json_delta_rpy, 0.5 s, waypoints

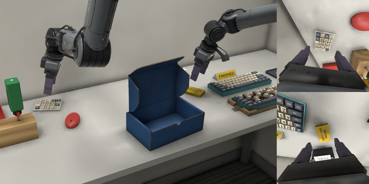R 275 -289 895, 22 9 -97, -38 92 0, 75. L 510 291 894, 12 21 -97, -86 51 0, 84. Base. Camera -701 687 1518, 73 -50 -47, -56 -83 1

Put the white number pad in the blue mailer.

{"right": {"position": {"x": -0.2, "y": 0.2, "z": 0.0}}, "left": {"position": {"x": 4.7, "y": 8.5, "z": -33.9}, "rotation": {"roll": 0.1, "pitch": 0.0, "yaw": 0.0}, "grip": 1.00}, "base": {"forward": -0.1, "left": 0.0, "turn_left": 0.0}}
